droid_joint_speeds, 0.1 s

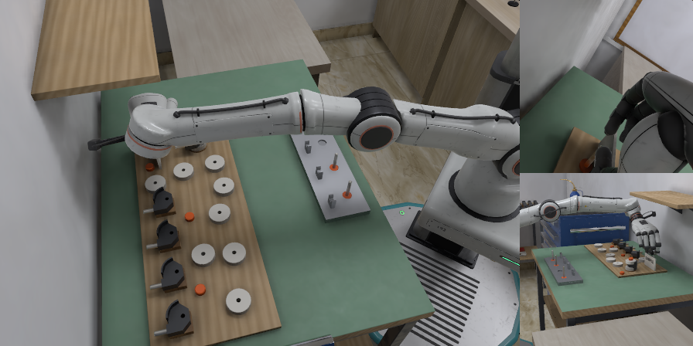R joints 52 67 27 -81 93 65, 422 -764 70, -13 -26 -96, -68 -68 27, 8, tips 25 45 155, 25 88 156, 9 62 105, -14 57 94, -30 55 85. Torso joints 384. Base. Camera 889 -112 827, -53 -36 -77, -55 84 -1

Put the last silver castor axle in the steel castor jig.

[0.00, -0.07, 0.28, 0.03, -0.16, 0.23, 0.94, 0.000, 0.000, 0.000, 0.000, 0.000, 0.000, 0.000, 0.000, 0.000, 0.000, 0.000, 0.000, 0.000, 0.000, 0.000, 0.000, 0.000, 0.000, 0.00]
